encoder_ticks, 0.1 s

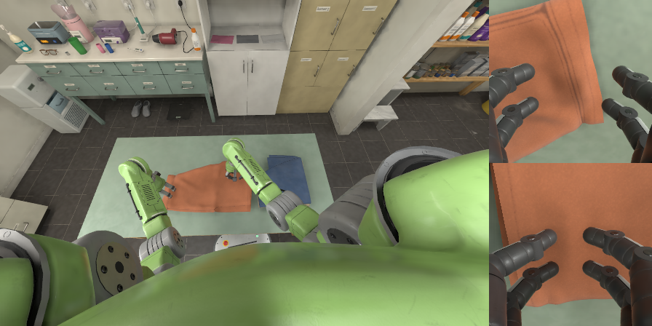R joints -23 -10 43 56 37 -111 -20, 440 -38 58, -3 1 -100, 18 98 0, 23, tips 18 -20 146, 18 20 147, -18 20 147, -18 -20 146. L joints 22 -18 44 69 140 117 0, 420 335 81, 0 1 -100, 50 87 1, 71, tips 18 46 147, 18 -41 147, -18 -40 147, -18 41 147. Torso joints 847. Base. Head -12 63. Camera 94 -12 874, 45 -9 -89, -20 -98 0
1786,1934,2542,2687,2471,786,1817,23,18,-20,146,18,20,147,-18,20,147,-18,-20,146,2293,1845,2552,2835,3643,3376,2044,71,18,46,147,18,-41,147,-18,-40,147,-18,41,147,847,0,0,2048,1916,2764

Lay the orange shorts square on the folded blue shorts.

1812,1972,2531,2653,2486,775,1796,23,18,-20,146,18,19,147,-18,20,147,-18,-20,146,2246,1802,2553,2879,3642,3386,2115,78,18,47,147,18,-47,146,-18,-47,146,-18,47,146,848,0,0,2048,1916,2764
